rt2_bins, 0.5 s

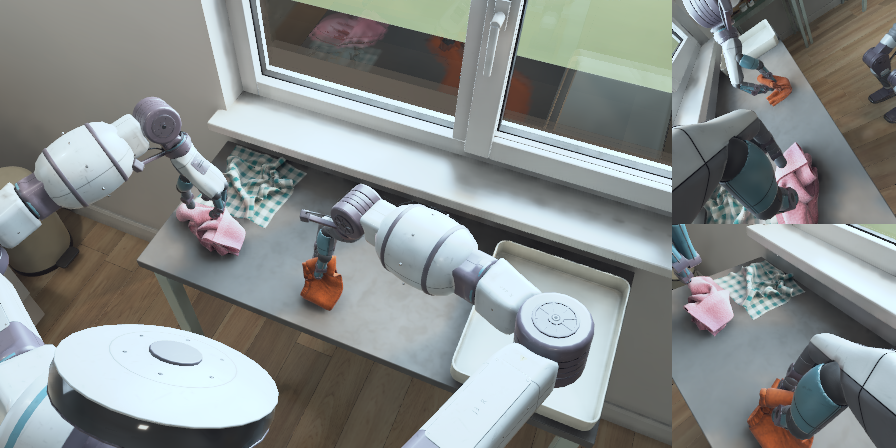R 680 109 64, -46 12 -88, 83 41 -38, 3, tips 22 39 153, 30 62 154, 6 62 154. L 680 407 133, -3 24 -97, -13 96 24, 19, tips 21 -31 153, 23 -86 154, 9 -54 93. Base. Camera -31 -322 1315, 53 29 -80, 42 -91 -4

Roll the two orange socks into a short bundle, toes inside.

0 132 130 122 123 141 129 255 128 128 128 128 128 128 128 128 128 128 128 128 128 128 128 214 128 128 128 128 128 128 128 128 128 128 128 128
